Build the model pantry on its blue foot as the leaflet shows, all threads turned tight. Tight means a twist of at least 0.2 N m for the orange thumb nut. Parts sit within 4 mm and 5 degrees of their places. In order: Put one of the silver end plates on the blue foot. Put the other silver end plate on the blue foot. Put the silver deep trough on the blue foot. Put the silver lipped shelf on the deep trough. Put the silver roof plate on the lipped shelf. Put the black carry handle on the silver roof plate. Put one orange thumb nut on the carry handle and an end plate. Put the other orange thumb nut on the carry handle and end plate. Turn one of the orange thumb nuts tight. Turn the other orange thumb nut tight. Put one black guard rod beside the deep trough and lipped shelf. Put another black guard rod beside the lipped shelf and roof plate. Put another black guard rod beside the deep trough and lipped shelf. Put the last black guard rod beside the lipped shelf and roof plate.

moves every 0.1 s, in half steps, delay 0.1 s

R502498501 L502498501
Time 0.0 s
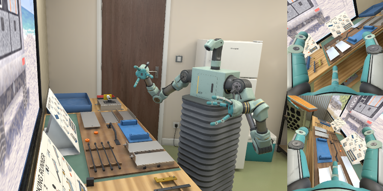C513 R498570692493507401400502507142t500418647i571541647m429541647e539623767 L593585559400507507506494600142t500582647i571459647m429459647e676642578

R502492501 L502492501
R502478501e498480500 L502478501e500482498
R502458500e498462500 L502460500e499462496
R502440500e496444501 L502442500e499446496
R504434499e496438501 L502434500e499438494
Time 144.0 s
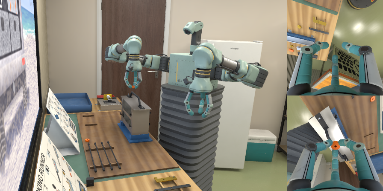C513 R490569603502600502419500559019t500484646i516509646m484509646e452529659 L560572495500600500544500590041t500529647i524486647m475486647e623535520

R517496502
hold
hold
hold
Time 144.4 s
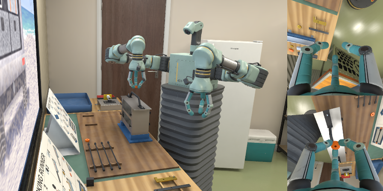C513 R493569603500600500408500539019t500484646i516509646m484509646e452530656 L560572495500600500544500590041t500529647i524486647m475486647e623535520

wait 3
B500501496
B500502487
B500503477
B500503468
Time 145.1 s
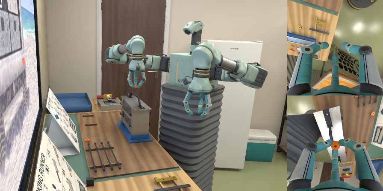C513 R492569604500600500409500541019t500484646i516509646m484509646e453530658 L558572496500600500546500589041t500529647i524486647m475486647e622535519

B500504459
B500506450
B500507442
B501508435
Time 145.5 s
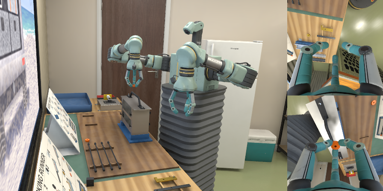C513 R488569614500600500414500551019t500484646i516509646m484509646e455530672 L542572499500600500555500583041t500529647i524486647m475486647e607535514

B501508429
B501509424
B500509420
R501498504500500502500 B501510417
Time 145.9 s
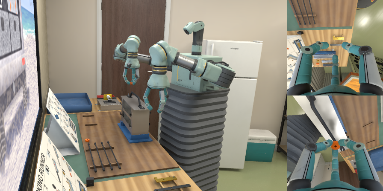C513 R485569631500600500426500567019t500484646i516509646m484509646e464530695 L514572508500600500571500571041t500529647i524486647m475486647e581535511

B501510415
B501510414
B500510415
B501510417
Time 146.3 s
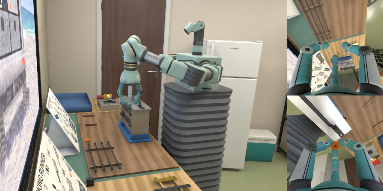C513 R485569654500600501444500583019t500484646i516509646m484509646e480530720 L484572527500600500586500551041t500529647i524486647m475486647e550535513

B501509419
B501509423
R502498501 B500508428
B500508434
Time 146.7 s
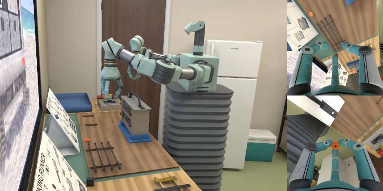C513 R490569675500600501465499594019t500484646i516509646m484509646e501530740 L459572552500600500595500530041t500529647i524486647m475486647e520535523

B500507440
B500506448
B500505456
B500504466
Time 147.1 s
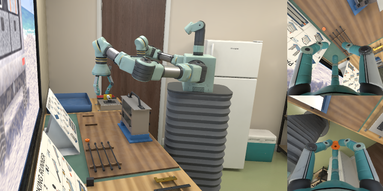C513 R498569689500600501482500598019t500484646i516509646m484509646e520530752 L446572574500600500599500513041t500529647i524486647m475486647e501535534

B500503475
B500502485
B500501493
hold
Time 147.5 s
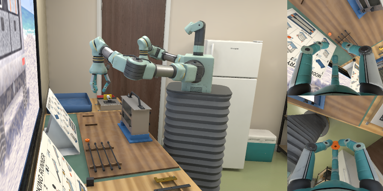C513 R502569695500600501490500599019t500484646i516509646m484509646e529530756 L441572584500600500600500505041t500529647i524486647m475486647e492535541

Rt501507497m511495495
hold
hold
L489520490
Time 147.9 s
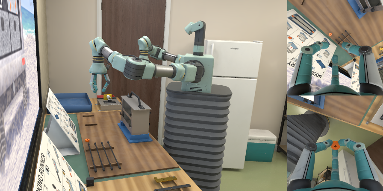C513 R502569695500600501490499600019t500484646i516509646m485509646e529530756 L441572584500600500600500505041t500529647i524486647m475486647e492535541

L475548479500498500500
L455580468500496500500
L445602460
L445618460500496500500
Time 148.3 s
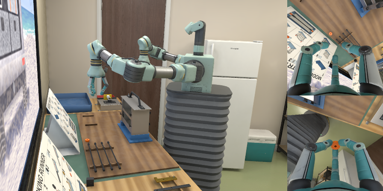C513 R502569695500600501490499600019t500484646i516509646m485509646e529530756 L437578582500600500600500505041t500529647i524486647m475486647e492540541

L452630462500496500500e494596526
L467638473
L482644484
L494646493
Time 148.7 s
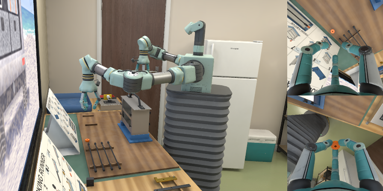C513 R502569695500600501490499600019t500484646i516509646m485509646e529530756 L429598576501600500600499507041t500529647i524486647m475486647e490553544

L501642498
L502626500
L504600499
L504564501
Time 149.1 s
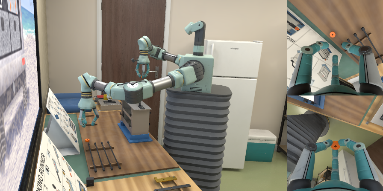C513 R502569695500600501490499600019t500484646i516509646m485509646e529530756 L427621575501600500600499508041t500529647i524486647m475486647e492567546

hold
L502508501
hold
hold
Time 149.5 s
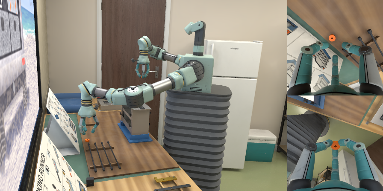C513 R502569695500600501490499600019t500484646i516509646m485509646e529530756 L427630575501600500600499508041t500529647i524486647m475486647e493571547

hold
hold
hold
Rt501507497m510494495 L505494503
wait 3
L502496501
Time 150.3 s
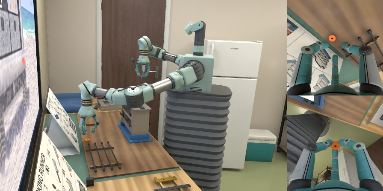C513 R502569695500600501490499600019t500484647i516509646m484509646e529530756 L427630575500600500600500508041t500529647i524486647m475486647e493571547

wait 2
L500518510
L498540517499502502500
L497560521
L496566519499504502500
L497562515
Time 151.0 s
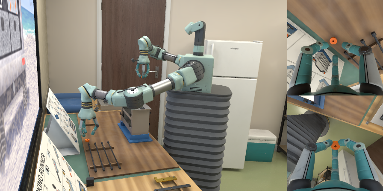C513 R502569695500600501490499600019t500484647i516509646m484509646e529530756 L427635577500600500600500507041t500529647i524486647m475486647e493574550

L500552508
L503532503
hold
hold
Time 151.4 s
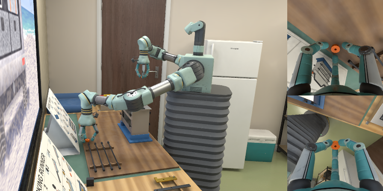C513 R502569695500600501490499600019t500484647i516509646m484509646e529530756 L426644579500600499600500506041t500529647i524486647m475486647e493578554

L504500499m500499500
hold
hold
Lt500495500i496503500m505502500
hold
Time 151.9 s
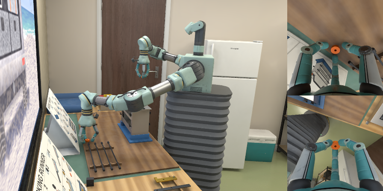C513 R502569695500600501490499600019t500484647i516509646m484509646e529530756 L426645579499600500600501506041t500529647i524486647m475486647e493578554

Lt500495500i495503500
Lt500495500i495502500m505503500
Lt500495500i495502500m504503500
Lt500495500i495502500m504503500
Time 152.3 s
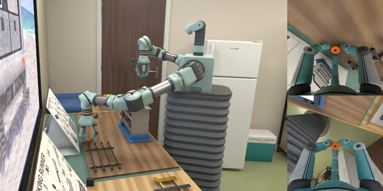C513 R502569695500600501490499600019t500484647i516509646m484509646e529530756 L426644579499600500600501506029t500523647i520489647m481489647e493578554

Lt500495500i495503500m505503500
Lt500495500i495503500
Lt500499500i498501500m505503500
Lt500497499i496503498m504502498
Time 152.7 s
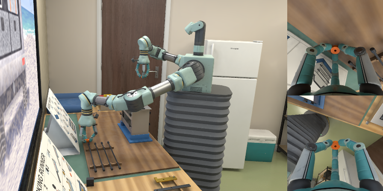C513 R502569695500600501490499600019t500484647i516509646m484509646e529530756 L426644579499600500600501506021t500519647i516491647m484491647e493578554

Lt500494497i492505495m508505495
L504502501t500490495i488507493m511507493
Li489506494
Lt500491496m510506495
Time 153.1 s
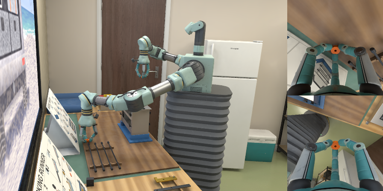C513 R502569695500600501490499600019t500484647i516509646m484509646e529530756 L426645578499600500600501506019t500518646i515492646m485492646e493578554

hold
hold
L502482501
L502462501
L502430501
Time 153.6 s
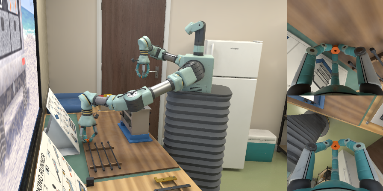C513 R502569695500600501490499600019t500484647i516509646m484509646e529530756 L426645579500600499600500506019t500518646i515491646m485491646e493578554

L504406501
L504398499
L504408501
L504436499
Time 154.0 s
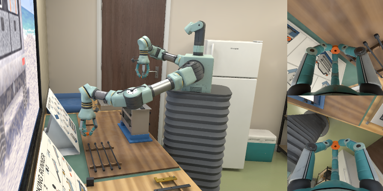C513 R502569695500600501490499600019t500484647i516509646m484509646e529530756 L426633579499600499600501506019t500518646i515491646m485491646e492573551

hold
hold
L502494501
hold
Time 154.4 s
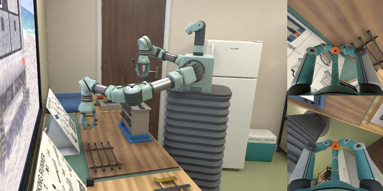C513 R502569695500600501490499600019t500484647i516509646m484509646e529530756 L426625578499600499600501506019t500518646i515491646m485491646e491569549

hold
hold
L504466501505498503500
L504434501508496506500
L504394499511494512500
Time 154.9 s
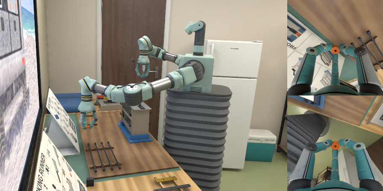C513 R502569695500600501490499600019t500484647i516509646m484509646e529530756 L426623579499600501600501506019t500518646i515491646m485491646e491569549

L505372497513492511500i490506495m509507495
L505358497515492511500
L504352499514492509500
L504352501514492507500
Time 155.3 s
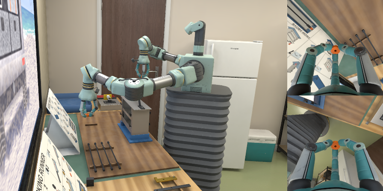C513 R502569695500600501490499600019t500484647i516509646m484509646e529530756 L426607578493600506599506510019t500518646i515491646m485492646e492561543

L510354506512492505500
L532368521511490502500
L557386540508490500500
L585420562507488496500e508458484
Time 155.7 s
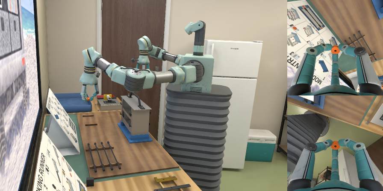C513 R502569695500600501490499600019t500484647i516509646m484509646e529530756 L428582580489598514598509516019t500518646i515491646m485492646e493548540

L602450574505488495500
L613474584502488493500
L617484587500488492500
L618488591496488491500
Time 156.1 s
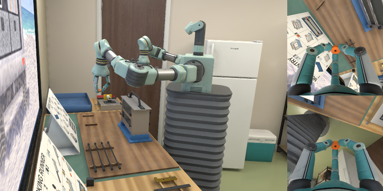C513 R502569695500600501490499600019t500484647i516509646m484509646e529530756 L443573591490598515597507522019t500518646i515491646m485492646e495542536

L618490591493486489500
L619490593491484488500e480462536
L618490591491482488500
L618490591489480488500
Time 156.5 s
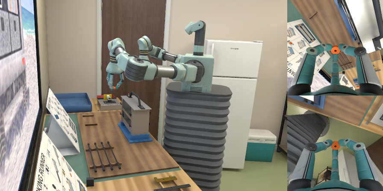C513 R502569695500600501490499600019t500484647i516509646m484509646e529530756 L462572606494599511595503530019t500518646i515491646m485492646e494536538

L616490588487480489500
L605490580485480489500e479418575
L590492567486482491500e488412571
L562492545e496432550
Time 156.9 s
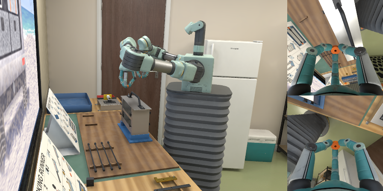C513 R502569695500600501490499600019t500484647i516509646m484509646e529530756 L479571619499600503592500540019t500518646i515491646m485492646e490526547

Le499464529
hold
Li491507495
hold
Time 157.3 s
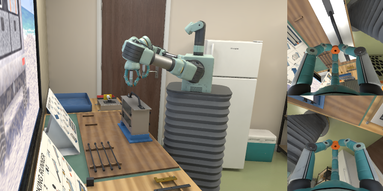C513 R502569695500600500490500600019t500484647i516509646m484509646e529530756 L485570624500600500590500544019t500518646i515491646m485492646e490517554

hold
hold
hold
B500498507
B501496521
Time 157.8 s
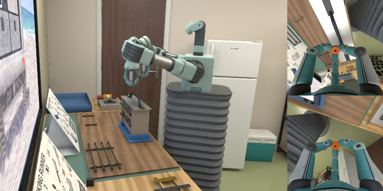C513 R502569695500600501490499600019t500484647i516509646m484509646e529530756 L485570623500600500590500544019t500518646i515492646m485492646e490517554

B502492537
B503489550
B504487561
B505486570
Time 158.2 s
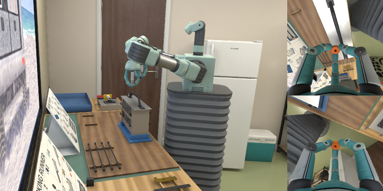C513 R497569689500600501481499598019t500484647i516509646m484509646e518530753 L487570616500600500586499552019t500518646i515492646m485492646e498517547

B505484575
B505484577
B505485574
B505486569
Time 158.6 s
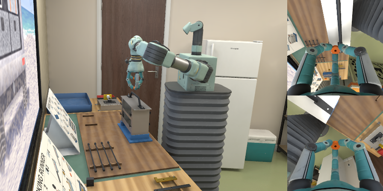C513 R487569675500600501461500592019t500484647i516509646m484509646e495530741 L492571601500600500573499569019t500518646i515492646m485492646e518517536

B504487560
B503490549
L502498501 B502493534
B501496519
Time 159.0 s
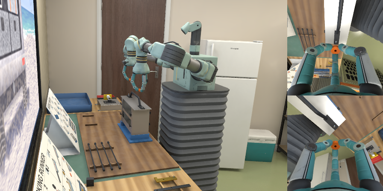C513 R481569661500600501445499584019t500484647i516509646m484509646e478530728 L500570590500600500560499580019t500518646i515492646m485492646e536517530

hold
hold
hold
Rt501508497i490493495 Li491505496m509507495
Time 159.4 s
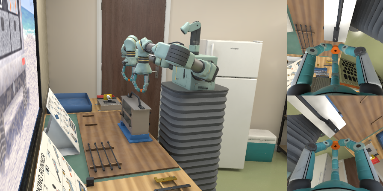C513 R481569659500600501442499582019t500484647i516509646m484509646e474530725 L501570588500600500557500582019t500518646i515492646m485492646e540517529

hold
hold
R502518501 L505516495e503506495
R505540503 L510534489e506510492
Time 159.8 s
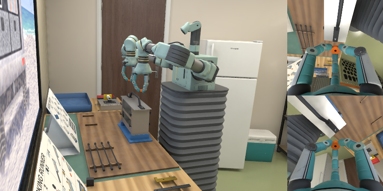C513 R481569659500600501443499582019t500483647i516509646m485509646e475530725 L501571588500600500557500582019t500518646i515491646m485492646e540517529

R505564505500498500500 L512556483500498500500e510530481
R503578505 L513568478
R503576505498496500500 L513566478
R503564505 L512556481498498500500
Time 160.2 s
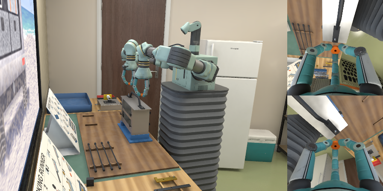C513 R481577659500600501442500581019t500483647i516509646m485509646e474538726 L502578586500600500556499583019t500518646i515491646m485492646e541520527

R503540503 L510536489
hold
hold
hold
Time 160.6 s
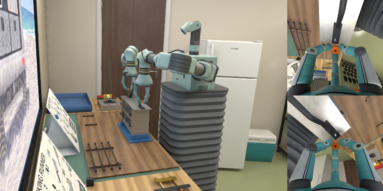C513 R481585660500600500441500581019t500483647i516509646m485509646e474546727 L504585583500600500556500583019t500518646i515491646m485492646e542525525

hold
R502498501
hold
L502498500
hold
L502500500
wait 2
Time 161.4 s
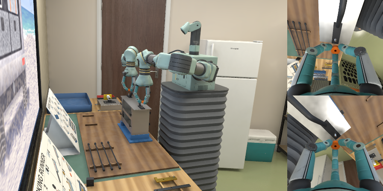C513 R481586660500600500441500581019t500483647i516509646m485509646e474546727 L504586583500600500556500583019t500518646i515491646m485492646e543525525

hold
hold
R501504494 L500502508
R497508486 L497506513
R495514481 L494510520
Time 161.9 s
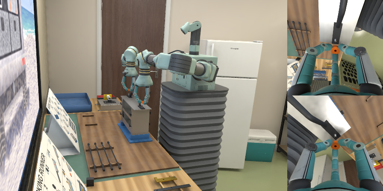C513 R481586659500600500441500581019t500483647i516509646m485509646e474546727 L504586583500600500556500583019t500518646i515491646m485492646e542526525

R493514481502500500500 L493512520502500501500
R497512486 L495512515
R498510492 L498510509
R501508498t501508496i489495495 L503508503
